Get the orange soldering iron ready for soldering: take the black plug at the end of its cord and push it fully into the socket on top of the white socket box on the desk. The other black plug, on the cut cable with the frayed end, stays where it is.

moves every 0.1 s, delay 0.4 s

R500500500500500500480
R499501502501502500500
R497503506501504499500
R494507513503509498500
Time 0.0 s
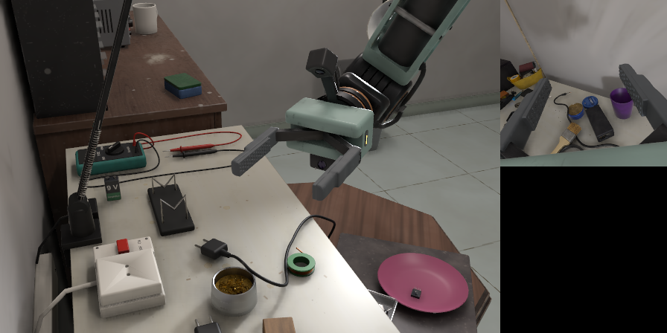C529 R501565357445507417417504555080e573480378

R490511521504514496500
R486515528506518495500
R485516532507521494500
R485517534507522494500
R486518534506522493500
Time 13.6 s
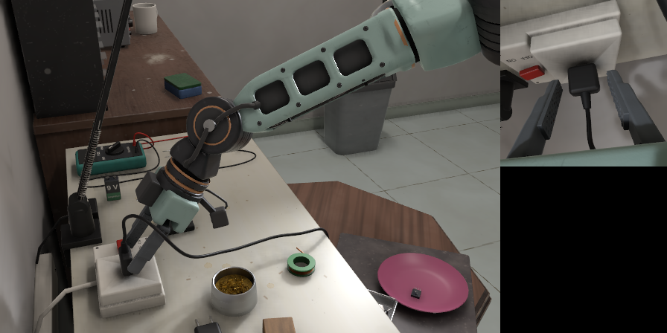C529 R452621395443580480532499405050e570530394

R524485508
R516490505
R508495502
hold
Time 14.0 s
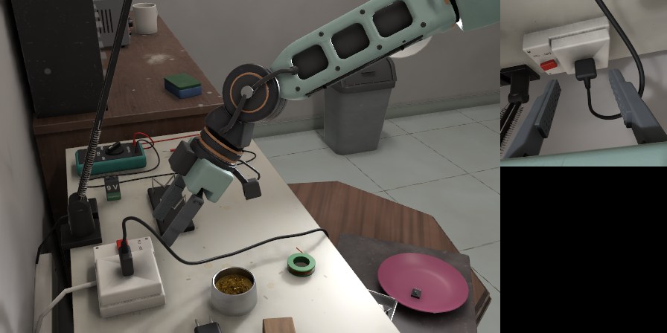C529 R464611399443580481532500405064e581519399

hold
hold
hold
hold
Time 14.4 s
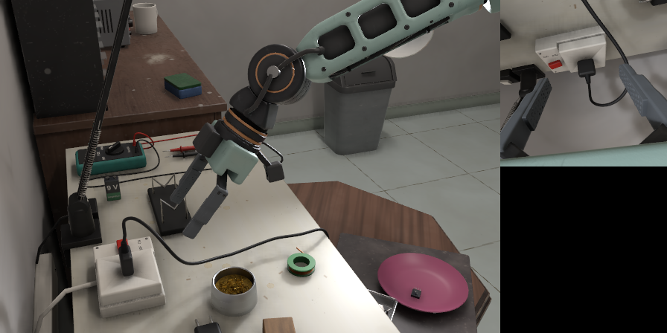C529 R471606401443580480532499405080e588515401

hold
hold
hold
hold
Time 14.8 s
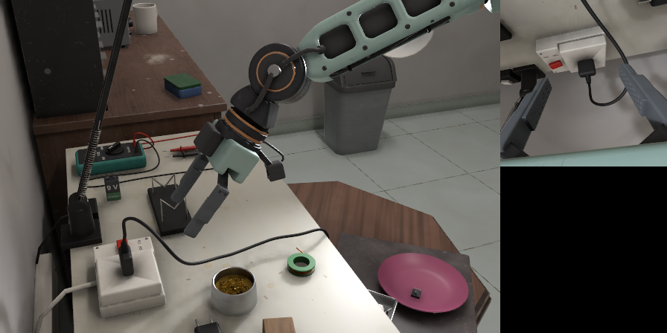C529 R471606402443580480532499405080e588515401

hold
hold
hold
hold
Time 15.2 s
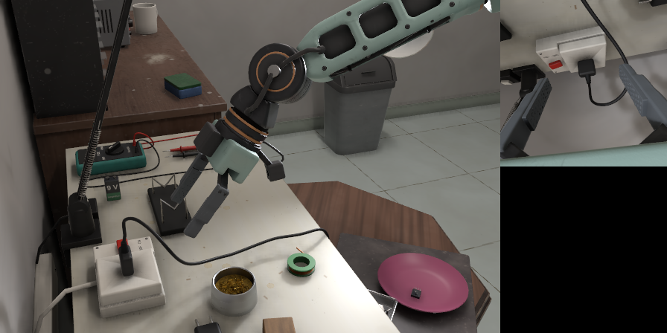C529 R471606402443580480532499405080e588515401

done
